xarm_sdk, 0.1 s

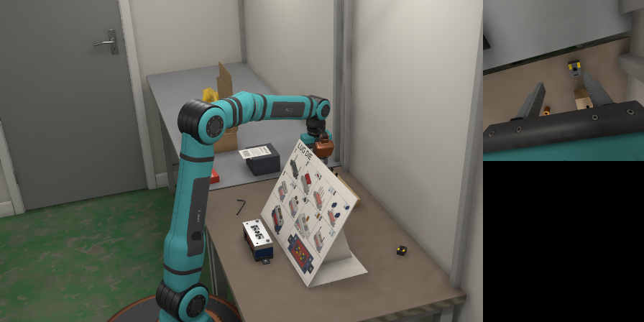R 551 486 58, -1 -1 -100, 97 25 -1, 66. Base. Camera 360 -1512 1108, -4 89 -46, 100 1 -6
arm.set_servo_cartesian([551.3, 485.9, 58.4, -179.6, 0.3, 104.6])
arm.set_gripper_position(510)
base.move(0.0, 0.0, 0.0)

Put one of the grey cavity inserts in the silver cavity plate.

arm.set_servo_cartesian([573.3, 496.9, 44.8, -179.9, 0.2, 104.5])
base.move(0.2, -0.1, 0.0)
